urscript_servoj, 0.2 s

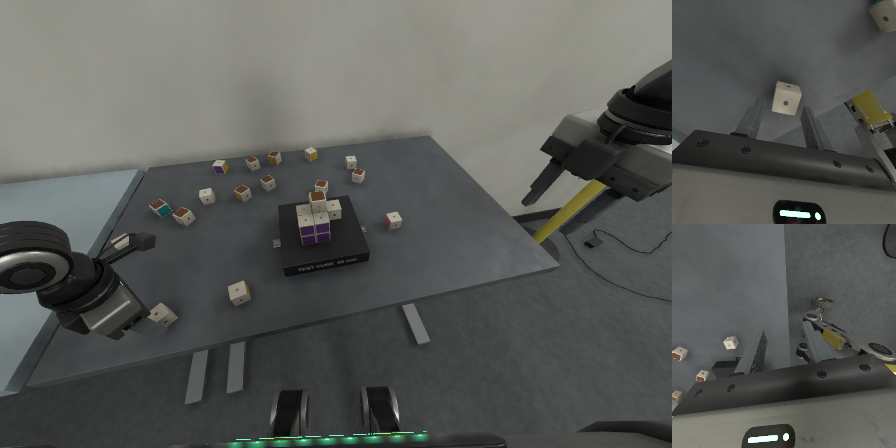R joints 123 78 -107 122 104 -99 -66, 339 -325 1011, 0 0 -100, -94 -34 0, 51. L joints 106 91 -129 137 73 -75 11, 263 327 832, 0 0 -100, -61 -79 0, 50. Torso joints 375. Base. Head -2 49. Camera 118 -2 1245, 66 -2 -75, -3 -100 0
servoj([2.1473, 1.3529, -1.8682, 2.1272, 1.8121, -1.7340, -1.1460]) # right
rq_move(138) # right
servoj([1.8563, 1.5936, -2.2431, 2.3902, 1.2754, -1.3125, 0.1839]) # left
rq_move(138) # left
set_torso([0.375])
set_base([0.000, 0.000, 0.0000])
set_head([-0.0312, 0.8503])

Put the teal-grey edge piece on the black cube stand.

servoj([1.8498, 1.5867, -2.2467, 2.3853, 1.2712, -1.3051, 0.1862]) # left
rq_move(208) # left
